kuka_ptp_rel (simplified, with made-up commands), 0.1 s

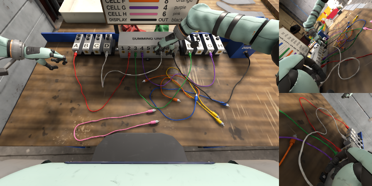R joints 81 49 -80 75 139 -63 -44, 550 -115 86, 2 -1 -100, 3 100 -1, 13, tips 14 21 91, 14 58 92, 5 36 62. L joints 17 65 1 101 139 -90 -31, 431 321 143, 9 -28 -96, -28 91 -30, 14, tips 14 -21 91, 15 -58 92, 6 -37 62. Torso joints 271. Base. Head 0 57. Camera 111 1 528, 46 0 -89, 0 -100 0

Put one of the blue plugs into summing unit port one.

R: PTP_REL {A1 -0.03, A2 0.43, A3 0.12, A4 0.80, A5 -0.01, A6 0.17, A7 0.36}
R: GRIP(13.8)
L: GRIP(14.2)
